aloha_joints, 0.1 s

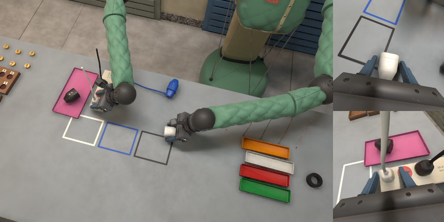R joints 85 71 -90 91 -135 106 -69, 757 -758 51, -8 -72 -69, -100 9 3, 56. L joints 84 -4 -88 65 -87 55 -21, 835 -416 22, 5 -58 -82, -100 -6 -2, 62. Torso joints 557. Camera 1228 -395 1112, -41 -4 -91, -17 98 3
[1.461, -0.075, -1.532, 1.140, -1.513, 0.967, -0.358, 0.57, 1.477, 1.231, -1.563, 1.587, -2.348, 1.842, -1.207, 0.51, 0.557]

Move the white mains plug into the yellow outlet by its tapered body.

[1.478, -0.047, -1.523, 1.177, -1.507, 0.979, -0.345, 0.57, 1.489, 1.223, -1.554, 1.603, -2.341, 1.873, -1.204, 0.51, 0.557]
